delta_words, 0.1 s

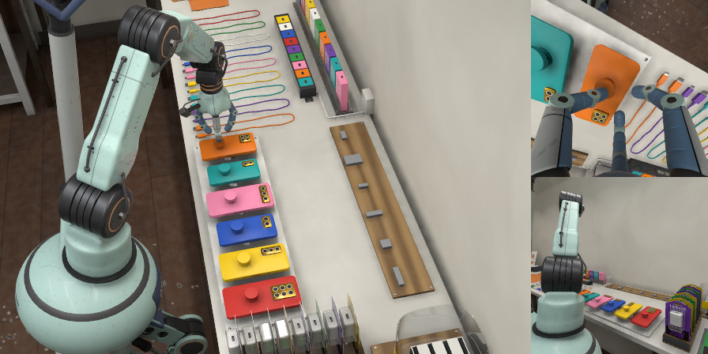R -207 1380 1521, 1 100 -3, -11 3 99, 40, tips 0 -27 144, 25 14 147, -25 14 147. Base. Camera 1458, -4 72 70, 100 6 0

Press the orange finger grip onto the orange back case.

R down 16 away 2 tipaway 2 open 4t500494505i500500500m500500500 B500500500
